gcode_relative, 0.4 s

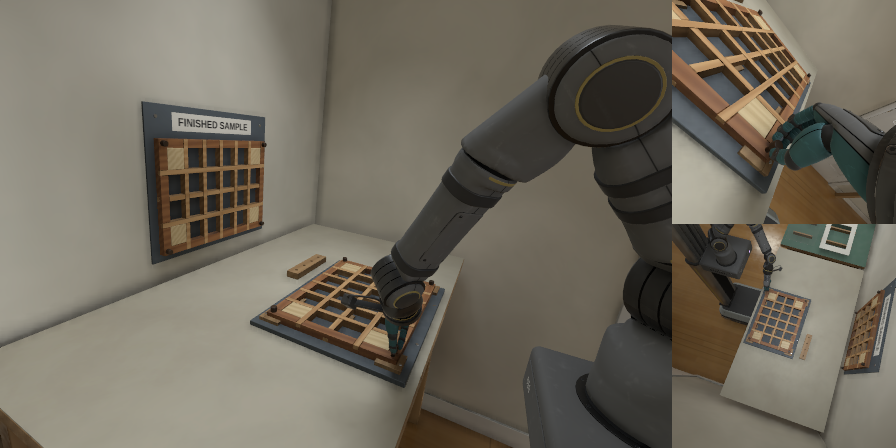R 388 -98 855, -1 -5 -100, -2 -100 5, 7, tips 12 29 104, 20 49 105, 5 47 105. Base. Camera 291 458 1236, 39 -88 -27, -90 -42 9

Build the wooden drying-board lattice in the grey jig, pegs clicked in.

G91 G1 X0.7 Y0.9 Z-3.3 A0.0 B0.0 C0.0 S0.0
